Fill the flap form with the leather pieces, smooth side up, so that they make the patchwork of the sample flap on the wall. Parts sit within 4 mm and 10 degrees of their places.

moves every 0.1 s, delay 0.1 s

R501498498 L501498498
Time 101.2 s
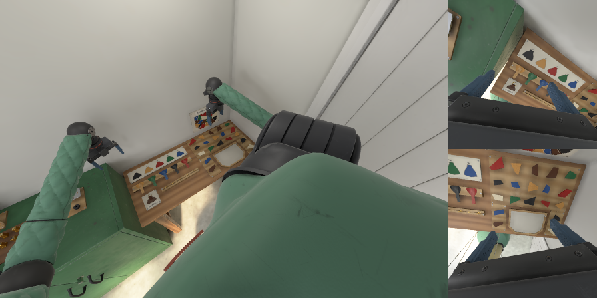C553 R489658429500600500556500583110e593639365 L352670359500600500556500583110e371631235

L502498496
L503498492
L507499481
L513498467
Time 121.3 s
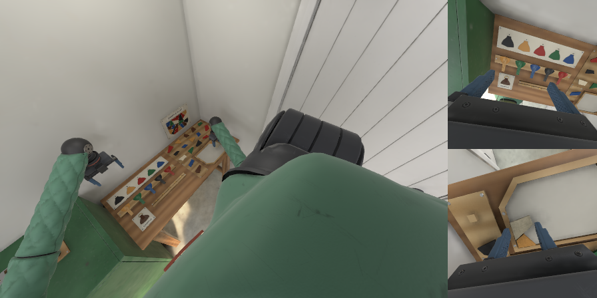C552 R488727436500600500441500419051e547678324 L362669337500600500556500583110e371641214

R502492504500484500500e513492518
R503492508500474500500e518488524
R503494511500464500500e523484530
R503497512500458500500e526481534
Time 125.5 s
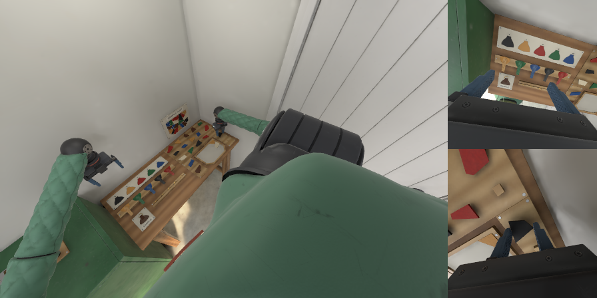C553 R494725460500600500582500558045e581638373 L361669336500600500556500583110e370641213

R503496473500526500500
R503498463500536500500
R503498457500542500500
R503498456500543500500
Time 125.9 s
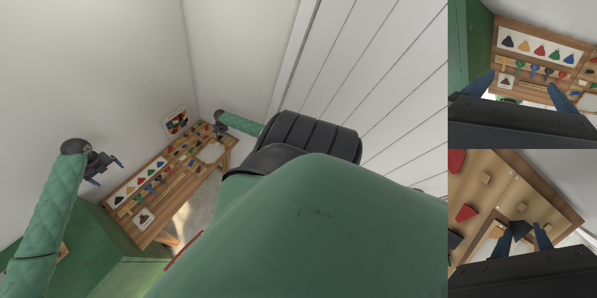C553 R495724448500600500598500518045e587642366 L361669336500600500556500583110e370641213

R503499460500540500500
R502505466500534500500
R502510476500525499500
R501510485500515499500
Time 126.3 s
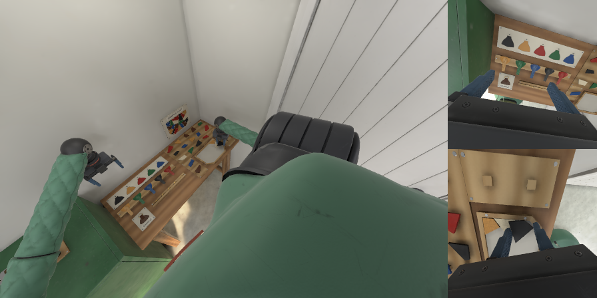C552 R496725433500600500594501465045e590653350 L361669337500600500556500583110e370641213

R501508492500508500500
R500504496
hold
hold
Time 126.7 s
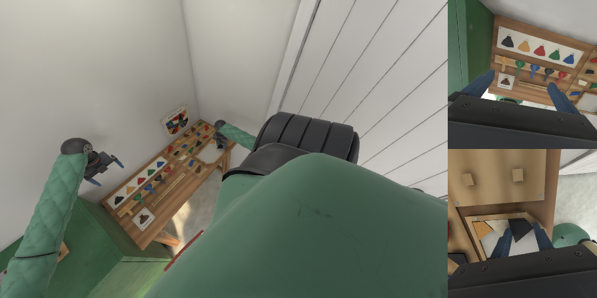C553 R496729430500600500589500454045e589657344 L361669337500600500556500583110e370641213

R501497499
hold
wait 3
R500501498
R500503498
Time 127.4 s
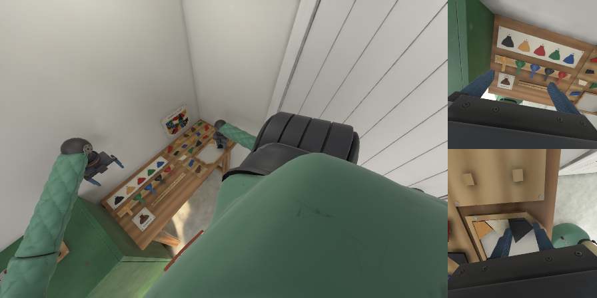C553 R496729430500600500589500455045e589657344 L361669337500600500556500583110e370641213

R501502500
R501499501
hold
R500498500
